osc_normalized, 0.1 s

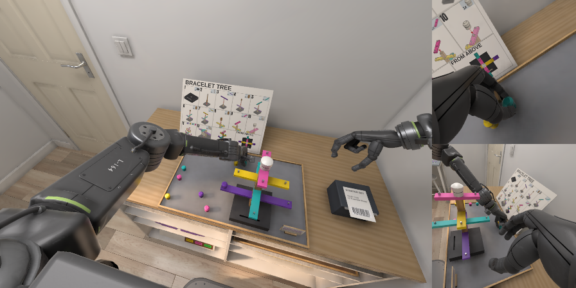R 493 -240 298, -38 32 -87, 65 76 0, 41, tips 12 12 104, 20 66 105, 6 66 105, -8 34 55, -18 33 50. L 625 16 30, -1 -25 -97, -100 6 0, 7, tips 13 -26 104, 13 -53 105, 6 -37 57, -8 -34 51, -18 -33 47. Base. Camera 131 19 674, 65 17 -74, 26 -97 0

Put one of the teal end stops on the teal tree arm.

[0.000, 0.000, 0.000, 0.000, 0.000, 0.000, -0.02, 0.000, 0.000, 0.000, 0.000, 0.000, 0.000, 0.000, 0.000, 0.000, 0.000, 0.000, 0.000, 0.000, 0.000, 0.000, 0.000, 0.000, 0.000, 0.000, 0.000, 0.000, 1.00, 0.000, 0.000, 0.000, 0.000, 0.000, 0.000, 0.000, 0.000, -0.006, 0.000, 0.000, 0.000, 0.000, 0.000, 0.000, 0.000, 0.000, 0.000]
